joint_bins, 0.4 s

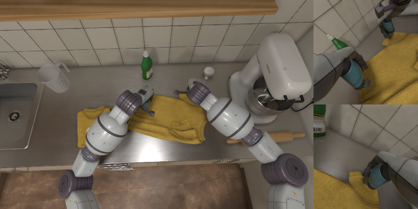R joints 113 16 -81 73 -132 78 -115, 939 42 25, -1 0 -100, 99 -12 -1, 0, tips 22 52 151, 29 70 154, 6 65 152. L joints 83 44 -33 101 52 -88 22, 818 276 76, -2 0 -100, -98 20 2, 37, tips 21 -29 153, 30 -87 154, 6 -87 155. Torso joints 389. Camera 440 171 941, 40 6 -91, 14 -99 0

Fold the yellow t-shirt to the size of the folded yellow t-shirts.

128 128 128 128 128 128 128 0 128 128 128 128 128 128 128 128 128 136 125 124 101 121 137 123 80 128 128 128 128 128 128 128 128 128 128
